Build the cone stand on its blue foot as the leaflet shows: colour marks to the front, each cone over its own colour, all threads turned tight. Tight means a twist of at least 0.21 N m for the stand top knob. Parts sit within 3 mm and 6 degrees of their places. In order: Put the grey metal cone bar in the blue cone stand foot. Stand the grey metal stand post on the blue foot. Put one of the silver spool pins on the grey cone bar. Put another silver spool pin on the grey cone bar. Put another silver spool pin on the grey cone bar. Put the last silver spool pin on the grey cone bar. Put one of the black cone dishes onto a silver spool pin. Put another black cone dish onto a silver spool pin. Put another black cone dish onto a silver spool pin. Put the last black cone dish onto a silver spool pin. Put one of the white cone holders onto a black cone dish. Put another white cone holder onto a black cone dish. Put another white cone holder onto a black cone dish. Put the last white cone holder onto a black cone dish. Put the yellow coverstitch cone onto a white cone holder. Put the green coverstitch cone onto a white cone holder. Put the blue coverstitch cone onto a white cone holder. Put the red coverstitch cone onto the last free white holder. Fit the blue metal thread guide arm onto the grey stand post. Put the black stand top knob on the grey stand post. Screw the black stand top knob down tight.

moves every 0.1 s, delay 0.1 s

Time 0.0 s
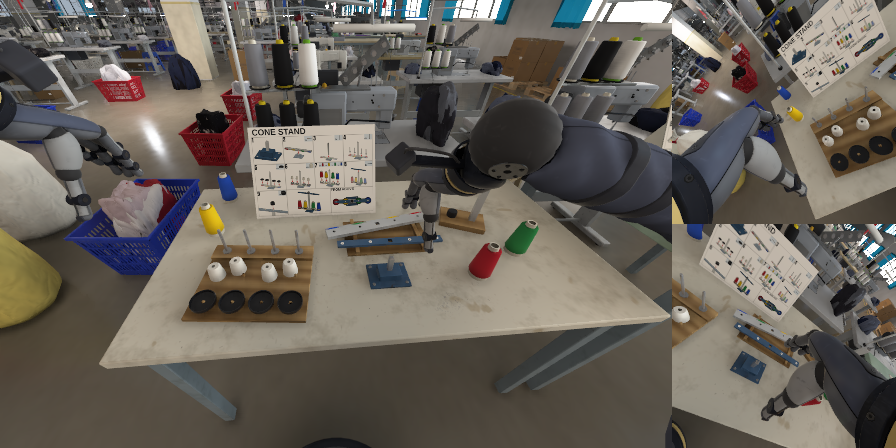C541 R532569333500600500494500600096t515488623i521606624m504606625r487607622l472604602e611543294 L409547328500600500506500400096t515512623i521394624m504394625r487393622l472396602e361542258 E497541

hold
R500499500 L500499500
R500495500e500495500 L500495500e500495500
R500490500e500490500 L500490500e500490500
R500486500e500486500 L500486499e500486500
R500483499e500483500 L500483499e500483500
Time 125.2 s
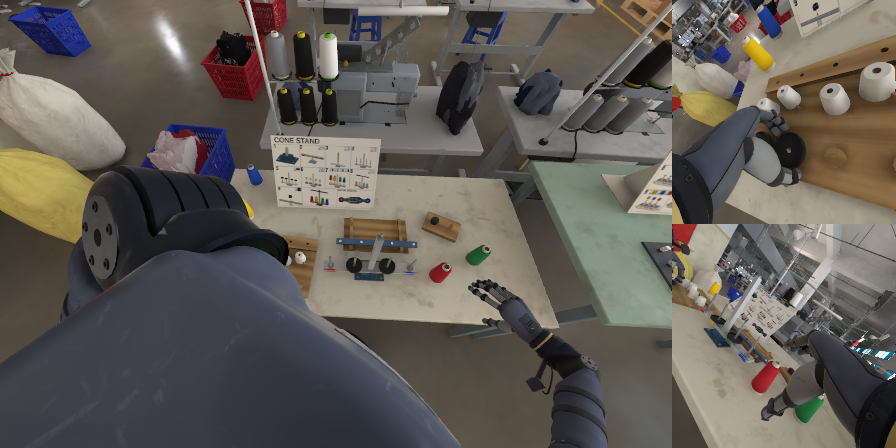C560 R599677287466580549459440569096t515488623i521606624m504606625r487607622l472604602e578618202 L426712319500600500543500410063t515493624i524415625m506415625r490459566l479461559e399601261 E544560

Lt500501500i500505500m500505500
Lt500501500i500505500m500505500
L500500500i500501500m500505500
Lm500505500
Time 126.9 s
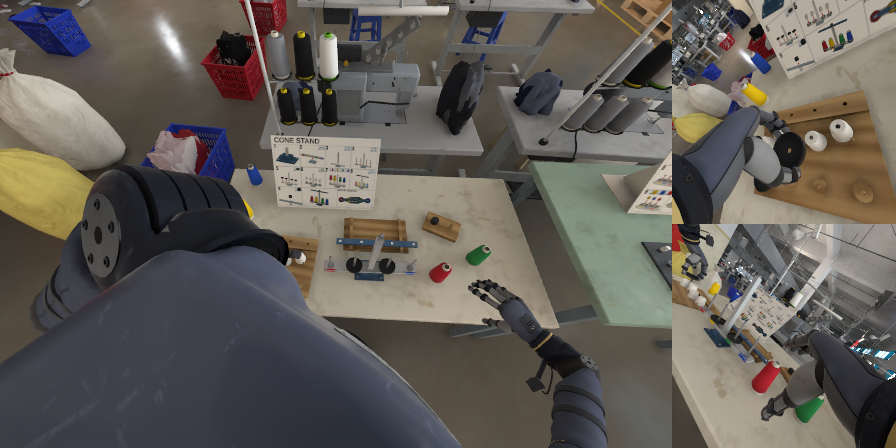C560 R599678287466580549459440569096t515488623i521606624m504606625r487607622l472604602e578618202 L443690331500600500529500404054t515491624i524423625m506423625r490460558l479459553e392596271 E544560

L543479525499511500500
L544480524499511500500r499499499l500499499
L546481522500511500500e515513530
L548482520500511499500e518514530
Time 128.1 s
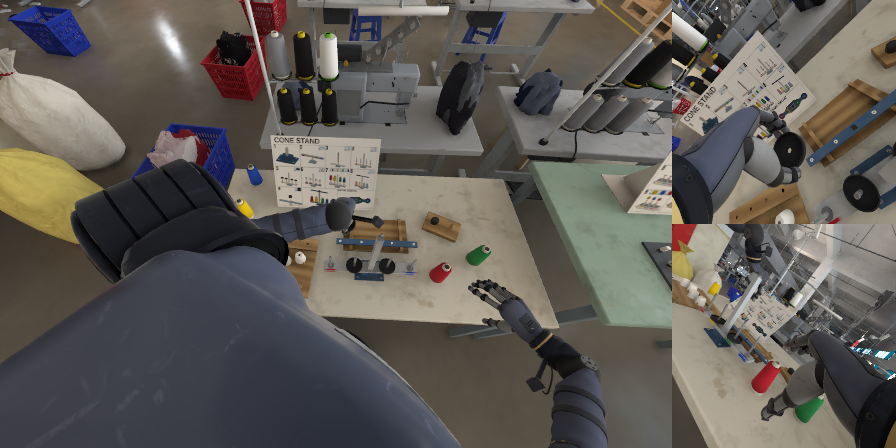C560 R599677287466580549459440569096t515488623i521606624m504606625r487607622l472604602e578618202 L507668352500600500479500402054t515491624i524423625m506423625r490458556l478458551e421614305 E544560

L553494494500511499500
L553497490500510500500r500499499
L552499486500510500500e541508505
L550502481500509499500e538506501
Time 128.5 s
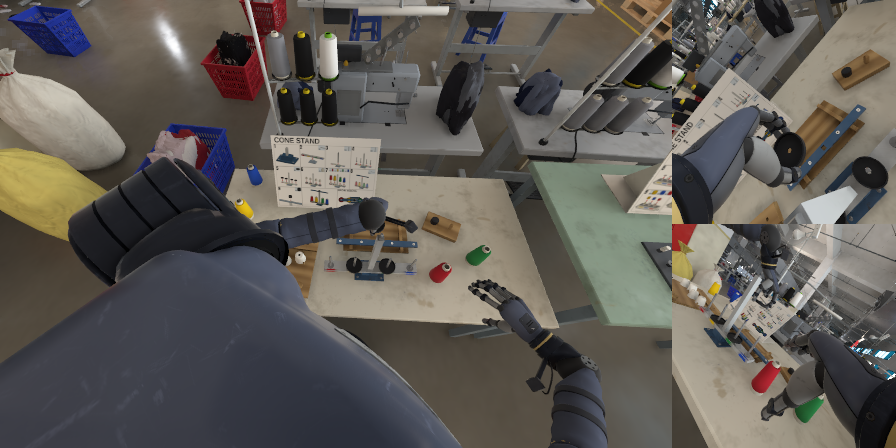C560 R599677287466580549459440569096t515488623i521606624m504606625r487607622l472604602e578618202 L531666349500600500463500407054t515491624i524423625m506423625r490458556l478458551e440620309 E544560

L548505476500509499500e537506496
L545509472500508499500e536506492
L542512469501508500500e534505489
L536516468500507500500e529504487
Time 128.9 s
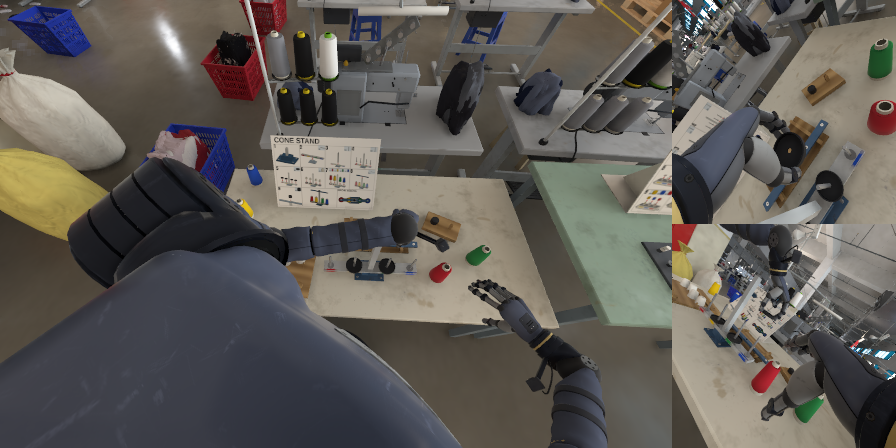C560 R599677287466580549459440569096t515488623i521606624m504606625r487607622l472604602e578618202 L551670338500600500452500413054t515491624i524423625m506423625r490457556l478458551e457622308 E544560

L528520471500506499500
L519521478500504499500
L510520486500503500500
L504515494
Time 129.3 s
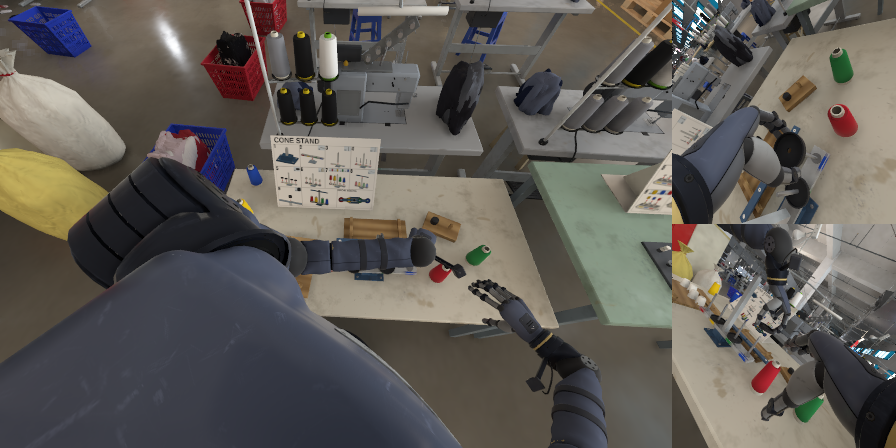C560 R599678287466580549459440569096t515488623i521606624m504606625r487607622l472604602e578618202 L562678327500600500445500417054t515491624i524423625m506423625r490457556l478458551e467624302 E544560

L501510498
L500506499
L499502500
hold
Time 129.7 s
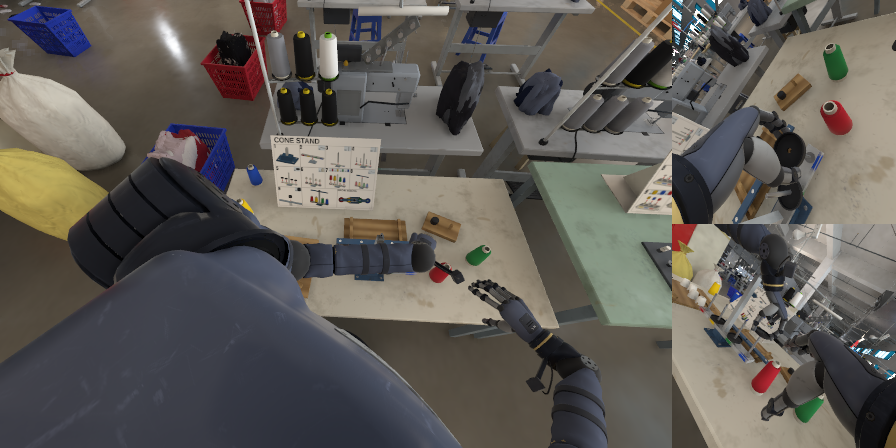C560 R599678287466580549459440569096t515488623i521606624m504606625r487607622l472604602e578618202 L563682326500600500444500417054t515491624i524423625m506423625r490457556l478458551e469624301 E544560

hold
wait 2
L500501502
L500503504500500501500
L499505503
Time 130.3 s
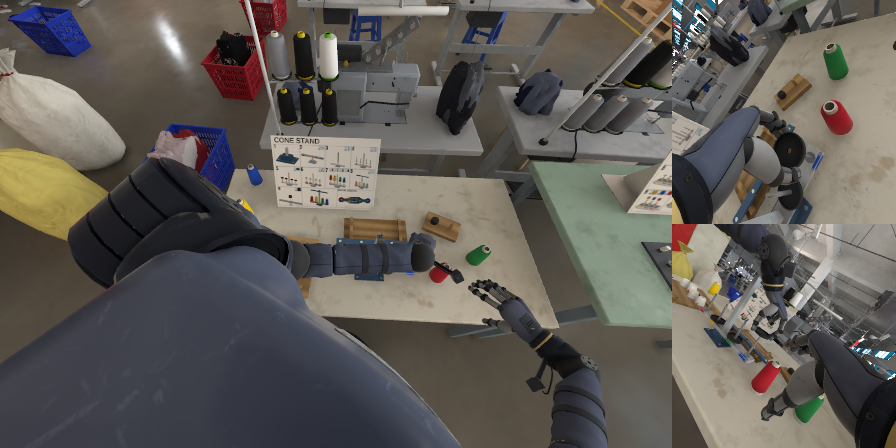C560 R599677287466580549459440569096t515488623i521606624m504606625r487607622l472604602e578618202 L563682327500600500444500417054t515491624i524423625m506423625r490457556l478458551e469624301 E544560

L500507501
L500508500
L500508499
L499513499
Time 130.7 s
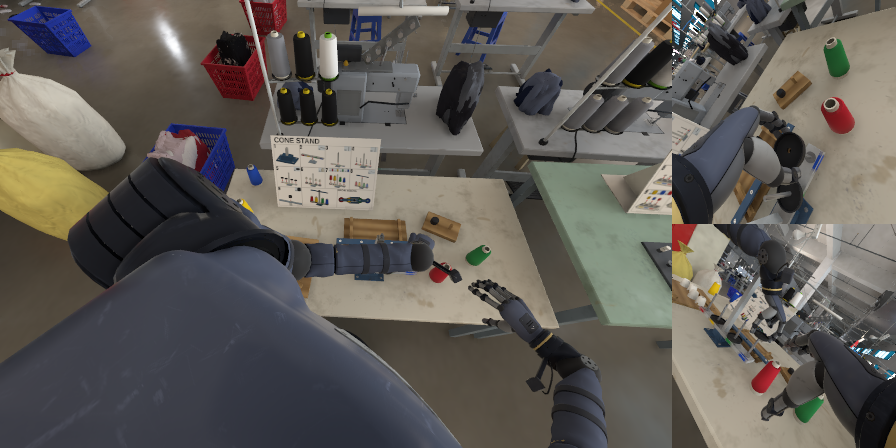C560 R599677287466580549459440569096t515488623i521606624m504606625r487607622l472604602e578618202 L563685327499600500444500417054t515492624i524423625m506423625r490457556l478458551e469624301 E544560

L499519500
L500523500
L501525500
L500525500
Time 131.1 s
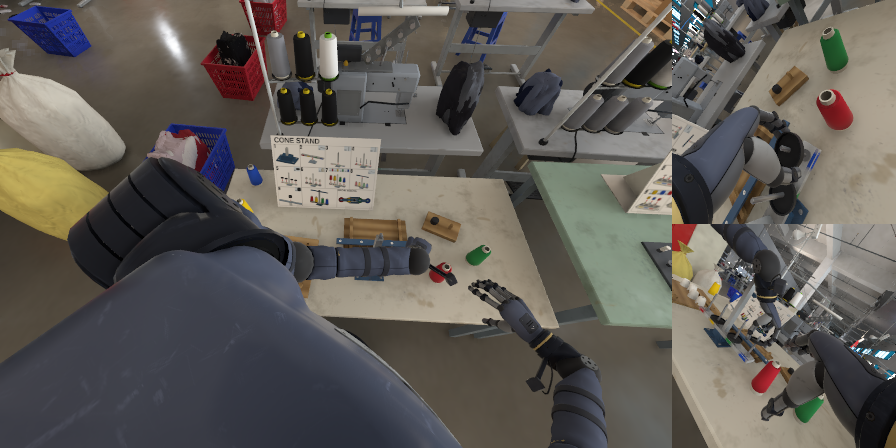C560 R599677287466580549459440569096t515488623i521606624m504606625r487607622l472604602e578618202 L563694327499600500444499417053t515491624i524424625m506423625r490457556l478458551e472624299 E544560

L500522499
L500517499
L500512499
L500508499
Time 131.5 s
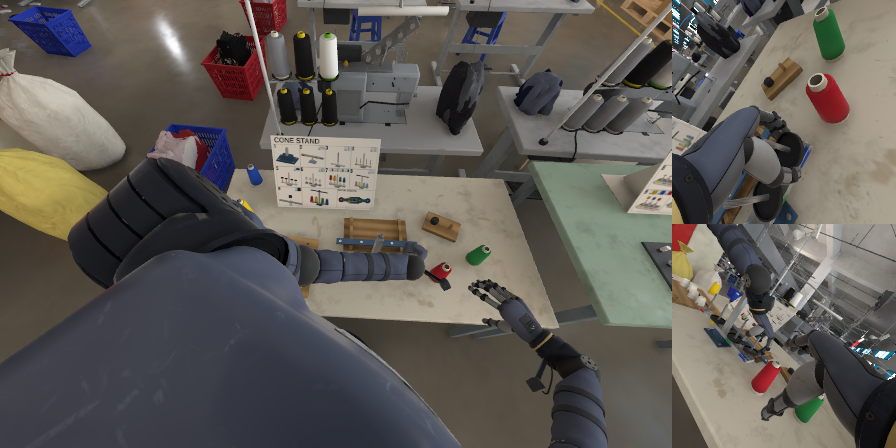C560 R599677287466580550459440569096t515488623i521606624m504606625r487607622l472604602e578618202 L563702327499600500444499417053t515491624i524424625m506423625r490457556l478458551e475624298 E544560

L500506499
L500503499e501499503
hold
hold
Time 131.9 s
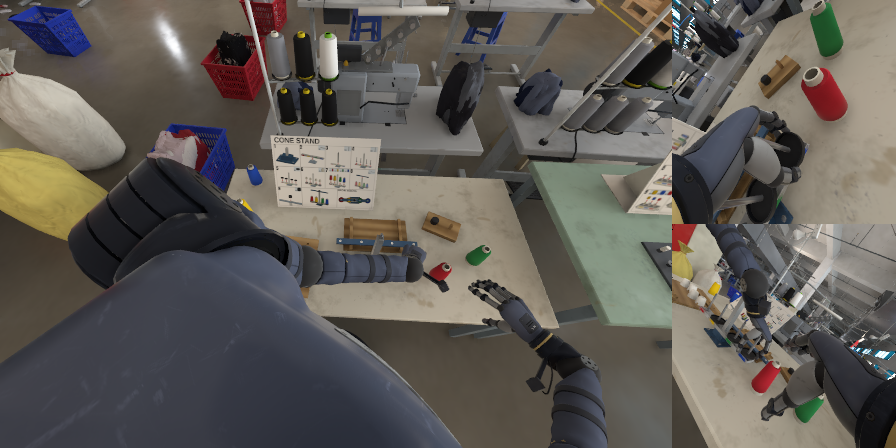C560 R599677287466580549459440569096t515488623i521606624m504606625r487607622l472604602e578618202 L563705327499600500444500417053t515491624i524424625m506423625r490457556l478458551e476624298 E544560

hold
Lt500494500i499503500m500503499
Lt500501500i500501500m500500501
Lt500502500i500498500m500498500
